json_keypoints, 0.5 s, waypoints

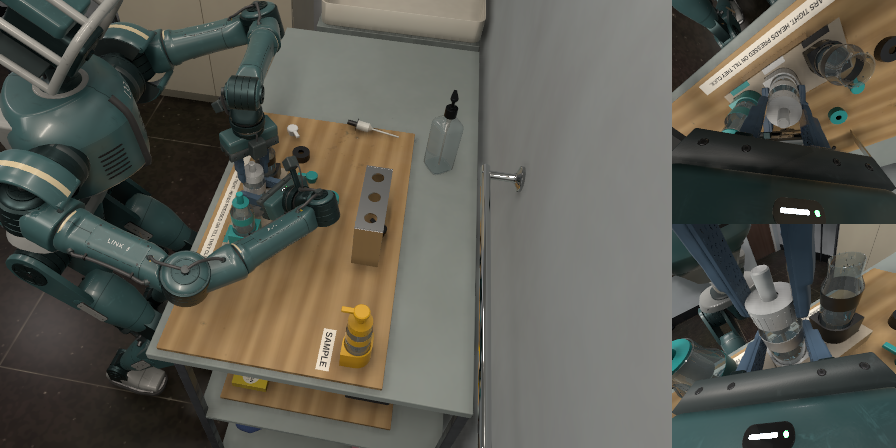R 380 31 102, -84 42 -35, 45 89 -1, 48. L 382 31 157, -1 0 -100, 71 71 -1, 44. Base. Camera 681 -761 1004, -9 63 -78, 98 18 3
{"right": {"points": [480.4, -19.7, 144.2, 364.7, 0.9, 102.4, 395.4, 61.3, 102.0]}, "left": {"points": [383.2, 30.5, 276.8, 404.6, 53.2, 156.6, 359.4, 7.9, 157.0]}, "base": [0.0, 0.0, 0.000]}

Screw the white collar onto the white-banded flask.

{"right": {"points": [480.6, -18.8, 143.8, 366.6, 4.1, 102.3, 391.8, 56.1, 102.2]}, "left": {"points": [383.2, 30.9, 276.7, 401.6, 50.4, 156.6, 362.7, 12.1, 156.8]}, "base": [0.1, -0.1, -0.001]}
